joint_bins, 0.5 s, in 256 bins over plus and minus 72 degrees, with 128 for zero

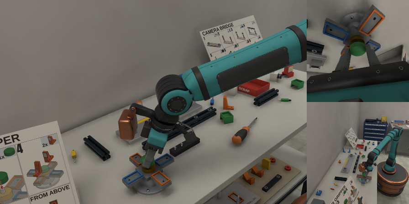R joints -60 6 101 -7 50 16, 449 623 93, 27 28 -92, -73 69 0, 39. Camera -116 944 620, 75 -47 -47, -57 -81 -9

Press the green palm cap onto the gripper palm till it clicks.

128 128 130 128 126 128 0
